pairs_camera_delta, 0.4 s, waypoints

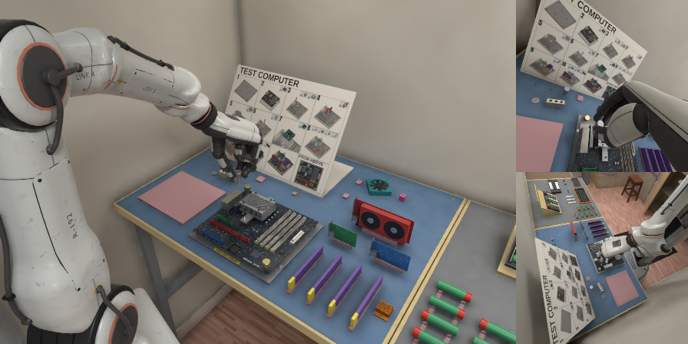R -54 -4 988, 4 83 56, 85 -32 42, 9, tips 22 51 176, 34 81 178, 9 82 178, -14 61 80, -31 60 72. Base. Camera 667, -4 -83 -56

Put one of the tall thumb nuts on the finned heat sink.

position x=+14 y=+56 z=-61 rotation rx=-0.4 ry=-3.6 rz=-2.6 grip=-9 thumb thumb_x=+2 thumb_y=+19 thumb_z=-6 index index_x=-2 index_y=-9 index_z=-3 middle middle_x=-1 middle_y=-10 middle_z=-5 ring ring_x=+0 ring_y=+0 ring_z=+0 little little_x=+1 little_y=+0 little_z=+0
